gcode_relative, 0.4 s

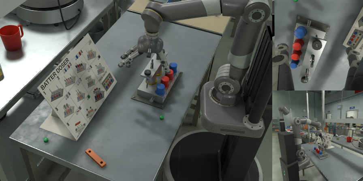R 442 20 1005, 3 0 -100, 100 -3 3, 152, tips 0 -93 176, 30 123 158, 0 90 178, -30 123 158. Base. Camera 371 1246 2017, 7 -72 -69, -99 -13 3

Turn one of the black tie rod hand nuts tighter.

G91 G1 X-5.2 Y-17.6 Z24.1 A0.0 B0.0 C3.0 S133.9
M100 (thumb) 0.0 16.2 0.5
M100 (middle) 0.0 -15.0 -0.4
